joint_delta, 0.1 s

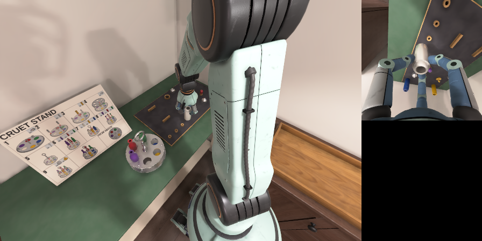R joints 34 9 123 -2 32 -23, 320 -250 966, 6 -16 -99, 99 -14 8, 30, tips 0 -24 147, 18 13 146, -19 12 145. Torso joints 261. Base. Camera 23 152 1504, 41 -47 -78, -76 -65 0

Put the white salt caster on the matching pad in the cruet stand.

R424445559473507590485t500517492i483485489m516488491
